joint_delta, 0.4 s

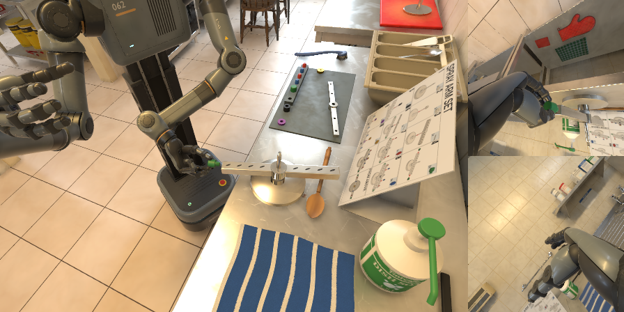R joints 15 23 32 107 -88 58 -143, 547 -279 1349, 30 95 11, 93 -32 18, 96, tips 17 -13 122, 29 106 123, 6 107 125, -18 107 121. L joints 43 5 -91 82 -15 -99 -33, 485 -66 929, 82 56 6, -32 39 86, 15, tips 17 -29 123, 25 -62 125, 6 -60 124, -14 -43 56. Torso joints 746. Base. Camera 955 -241 1529, -56 32 -76, 59 81 -9

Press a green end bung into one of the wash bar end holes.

R500500499501499499501500t500500500 L499524489531488503494485t506470488i498520492m500512494r500500500 B500500500
